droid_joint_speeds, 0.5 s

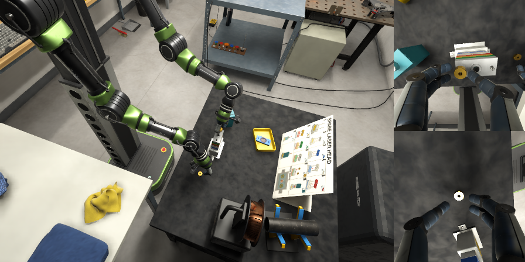R joints -7 12 60 -22 -39 -144, 573 -185 62, -3 0 -100, -96 26 3, 36, tips 0 -27 146, 12 26 146, -12 26 146. L joints -14 29 54 38 -83 88, 603 30 169, 0 5 -100, -19 -98 -5, 30, tips 0 24 145, 12 -23 147, -12 -23 147. Torso joints 843. Base. Camera 664 -604 1054, -16 53 -83, 94 34 4

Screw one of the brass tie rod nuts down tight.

[0.00, 0.00, -0.01, 0.00, 0.00, 0.00, 0.71, 0.000, 0.000, 0.000, 0.000, 0.000, 0.000, 0.000, 0.000, 0.000, -0.15, -0.26, 0.37, -0.81, 0.84, 1.99, 0.76, 0.000, 0.000, 0.000, 0.000, 0.000, 0.000, 0.000, 0.000, 0.000, 0.000, 0.000, 0.000, 0.000]
